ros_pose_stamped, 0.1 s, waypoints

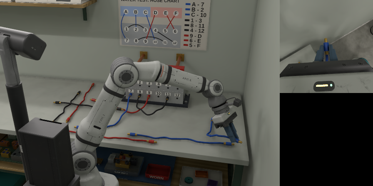R 293 -581 1008, -18 -50 -85, -94 34 0, 15. Base. Camera -847 -581 1739, 85 30 -44, 33 -94 -1
pose: {position: {x: 0.2925, y: -0.5812, z: 1.0082}, orientation: {x: 0.551, y: -0.787, z: 0.157, w: 0.227}}
gripper: {position: 0.0148}
base: {forward: 0.0000, left: 0.0000, turn_left: 0.000}

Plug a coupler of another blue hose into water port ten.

pose: {position: {x: 0.3230, y: -0.5084, z: 1.0355}, orientation: {x: 0.722, y: -0.635, z: 0.205, w: 0.180}}
gripper: {position: 0.0005}
base: {forward: 0.0001, left: 0.0000, turn_left: 0.000}
